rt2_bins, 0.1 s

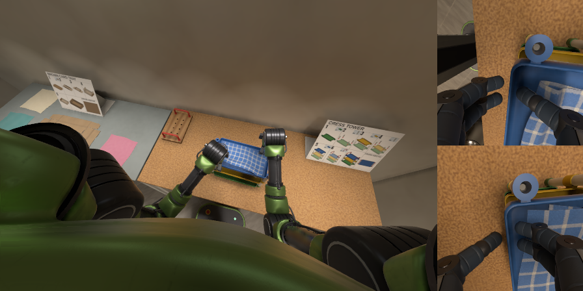R 501 -148 237, -5 -2 -100, -100 7 5, 16, tips 0 -18 145, 12 14 146, -12 15 146. L 356 70 238, -15 -2 -99, 99 -8 -15, 15, tips 0 16 145, 12 -16 146, -12 -16 146. Base. Camera 95 14 975, 45 10 -89, 22 -97 0

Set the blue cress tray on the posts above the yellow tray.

0 128 128 128 128 128 128 213 128 128 128 128 129 129 128 127 129 128 128 129 128 128 128 202 128 129 128 128 128 128 128 128 128 128 128 128
